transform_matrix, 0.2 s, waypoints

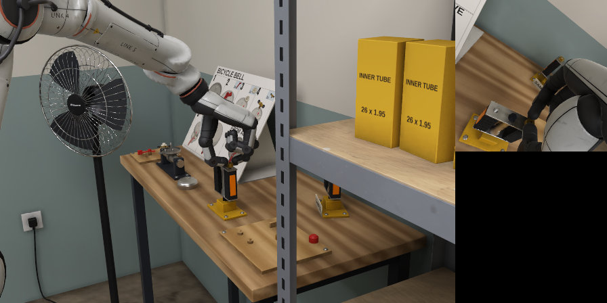R 711 66 121, 0 0 -100, 85 -52 0, 0, tips 24 50 154, 26 80 156, 9 63 91, -14 60 82, -31 59 74. Camera -137 -647 506, 73 62 -30, 64 -77 -4
matrix: 0.524 0.852 0.003 0.711 0.852 -0.524 -0.003 0.066 -0.001 0.005 -1.000 0.121; gripper: 0.000; thumb: 0.024 0.050 0.154; index: 0.026 0.080 0.156; middle: 0.009 0.063 0.091; ring: -0.014 0.060 0.082; little: -0.031 0.059 0.074

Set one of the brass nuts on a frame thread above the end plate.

matrix: 0.524 0.852 0.003 0.710 0.852 -0.524 -0.003 0.066 -0.001 0.004 -1.000 0.121; middle: 0.009 0.062 0.092; ring: -0.014 0.060 0.081; little: -0.030 0.058 0.075
